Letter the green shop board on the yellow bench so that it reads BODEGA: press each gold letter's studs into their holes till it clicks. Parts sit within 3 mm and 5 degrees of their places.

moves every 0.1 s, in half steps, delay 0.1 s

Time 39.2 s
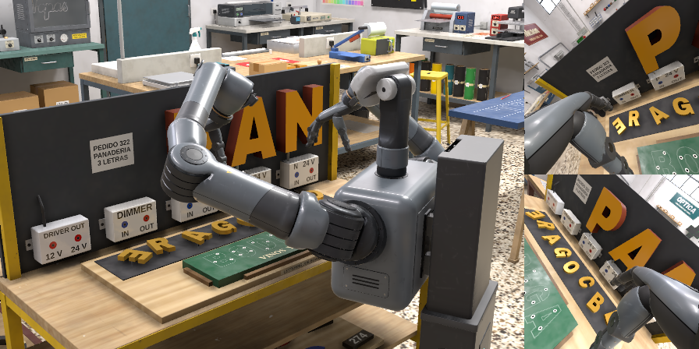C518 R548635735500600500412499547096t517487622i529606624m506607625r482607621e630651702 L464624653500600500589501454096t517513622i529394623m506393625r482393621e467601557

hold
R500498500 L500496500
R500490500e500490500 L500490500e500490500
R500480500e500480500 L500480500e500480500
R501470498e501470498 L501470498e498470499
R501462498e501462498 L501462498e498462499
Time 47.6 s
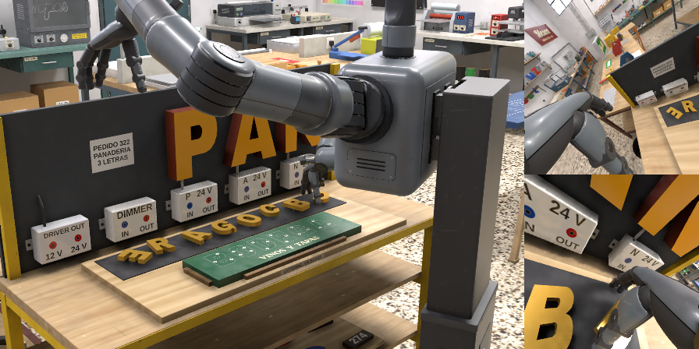C518 R539688774499600500471499596092t517493623i529601625m506601625r487540567e612624690 L430563588499600500589500454096t517513622i529394623m506393625r482393621e485546500

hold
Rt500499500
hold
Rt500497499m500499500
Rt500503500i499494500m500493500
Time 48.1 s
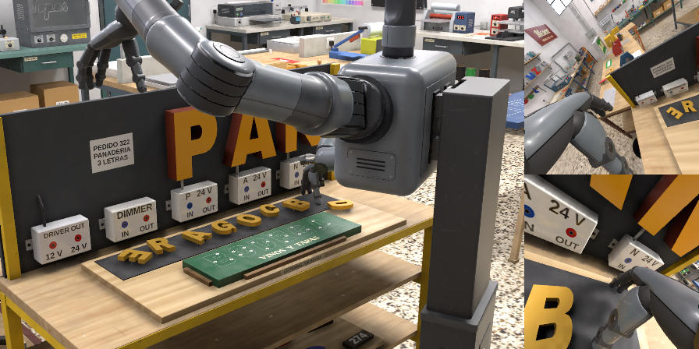C518 R539688774499600500471499596091t517494624i529601625m506601625r487540567e612624690 L430563588499600500589500454096t517513622i529394623m506393625r482393621e485546500

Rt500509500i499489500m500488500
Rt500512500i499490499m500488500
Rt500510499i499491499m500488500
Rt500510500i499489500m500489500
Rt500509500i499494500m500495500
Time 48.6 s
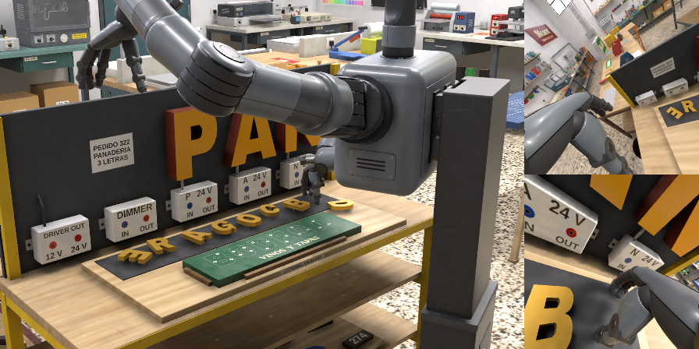C518 R539688774499600500471499596061t517507624i527585625m506584625r487540567e612624690 L430563588499600500589500454096t517513622i529394623m506393625r482393621e485546500

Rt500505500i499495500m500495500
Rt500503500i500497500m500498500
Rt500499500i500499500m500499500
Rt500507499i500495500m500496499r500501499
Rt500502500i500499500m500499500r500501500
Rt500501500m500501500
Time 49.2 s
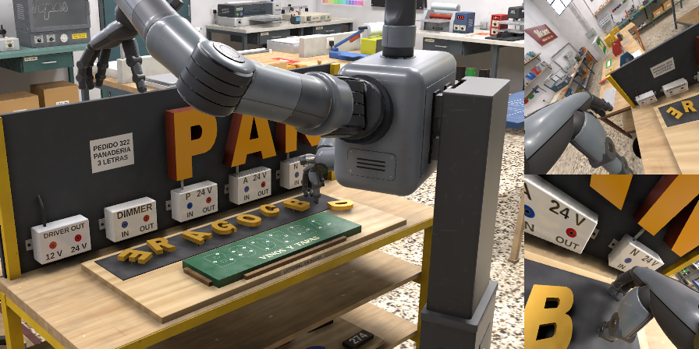C518 R539688774499600500471499596045t517516623i526578625m506578624r487541566e612624690 L430563588499600500589500454096t517513622i529394623m506393625r482393621e485546500

Rm500502500
Rm500501500
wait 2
Rt500496500i500504500m500503500
R502498501t500490500i501510500m500509500
R502496501t500485500i501514500m500514500
R500494500t500483500i502517500m500517500
R501484498t500486500i501513500m500513500
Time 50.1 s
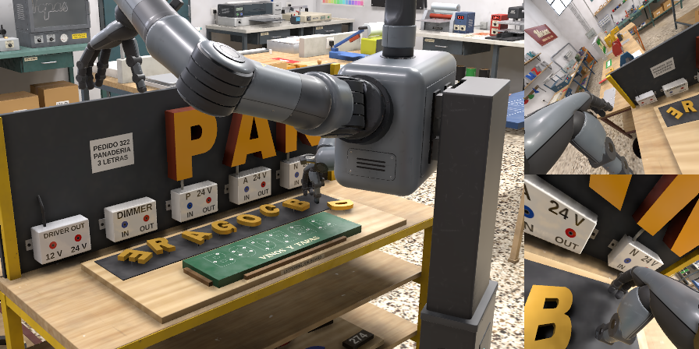C518 R539687774499600500471499596071t517503624i528591625m506590625r487541567e613624690 L430563588499600500589500454096t517513622i529394623m506393625r482393621e485546500

R501470498m500508500
R500450500
R500440500
R499448502
R500468500
